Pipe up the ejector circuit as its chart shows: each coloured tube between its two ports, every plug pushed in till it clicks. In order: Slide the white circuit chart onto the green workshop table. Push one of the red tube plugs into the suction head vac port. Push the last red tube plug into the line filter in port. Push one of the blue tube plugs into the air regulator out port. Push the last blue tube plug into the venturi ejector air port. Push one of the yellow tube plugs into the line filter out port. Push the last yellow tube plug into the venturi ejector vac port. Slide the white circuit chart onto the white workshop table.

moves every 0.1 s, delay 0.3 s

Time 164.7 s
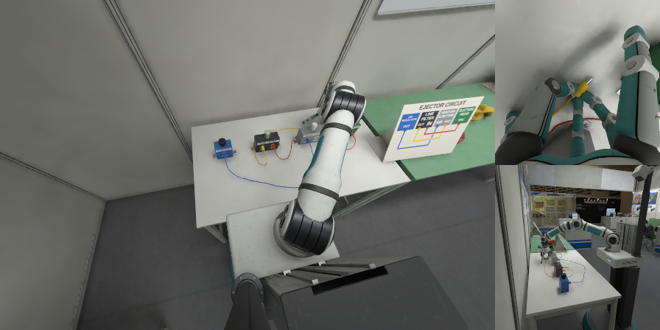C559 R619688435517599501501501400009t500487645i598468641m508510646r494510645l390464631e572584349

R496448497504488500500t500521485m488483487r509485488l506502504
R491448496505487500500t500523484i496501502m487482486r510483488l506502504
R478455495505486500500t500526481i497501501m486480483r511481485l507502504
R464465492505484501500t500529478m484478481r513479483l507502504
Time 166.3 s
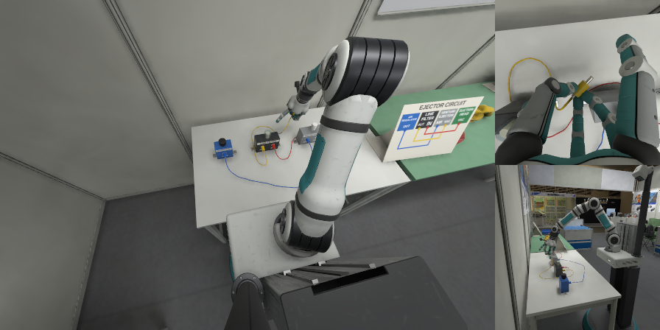C559 R561655422497594535569527433009t500487645i589471645m508510646r494510645l412471645e549539319

R516499452504485505500
R526500458503485505500
R538500469503484505500
R548500480503484505500
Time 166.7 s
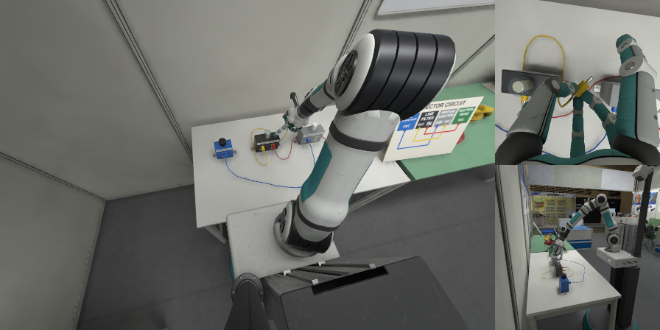C559 R556655402484590540581535453009t500487645i589471645m508510646r494510645l412471645e548531304

R554500490502485504500
R555500496502486504500
R554503498502486504500
R553508499502486504500
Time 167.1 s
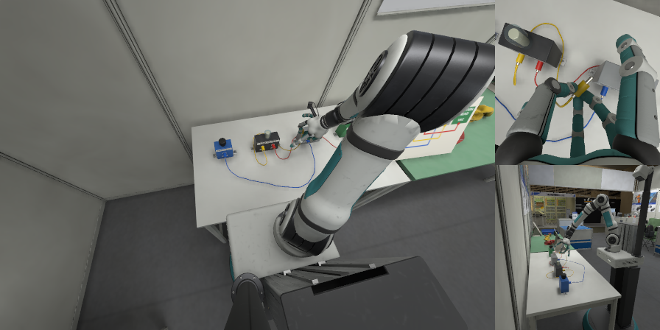C559 R573655390468586539587543475009t500487645i589471645m508510646r494510645l411471645e555531300

R544514499502486504500
R531520499502487504500
R519525499502489504500
R510529499501490503500t500525482i499500500m486479483r511480484
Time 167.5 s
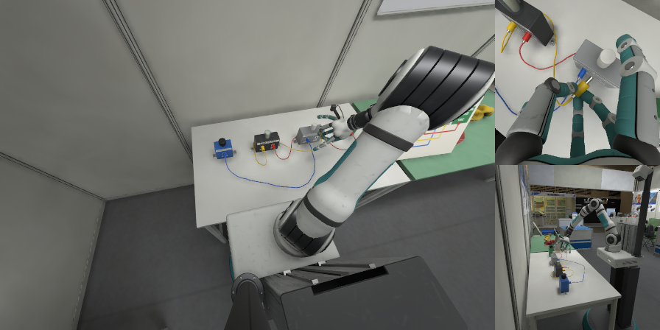C559 R597657389455583533587549496009t500487645i589471645m508510646r494510645l412471645e571539308

R504526499501492502500t500520487i498500501m488483487r508483488l501501501
R501519500501495502500i499500500
R499510499t500521486l500501500
R499503499500499500500
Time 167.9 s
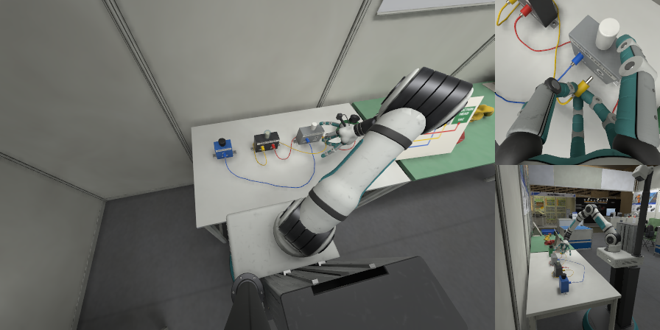C559 R604669389445579526583554512009t500487645i589471645m508510646r494510645l412471645e584551317

hold
hold
R500499505
R501501510500501500500
